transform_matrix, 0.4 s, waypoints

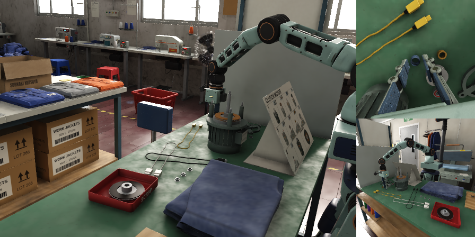R 626 -241 37, 0 0 -100, -1 -100 0, 36. Base. Camera 64 1067 520, 48 -82 -31, -86 -51 5
matrix: 1.000 -0.008 -0.004 0.626 -0.008 -1.000 0.002 -0.241 -0.004 -0.002 -1.000 0.037; gripper: 0.036
base: 0.000 0.000 0.000

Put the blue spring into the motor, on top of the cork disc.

matrix: 1.000 -0.008 0.000 0.626 -0.008 -1.000 0.001 -0.241 0.000 -0.001 -1.000 0.026
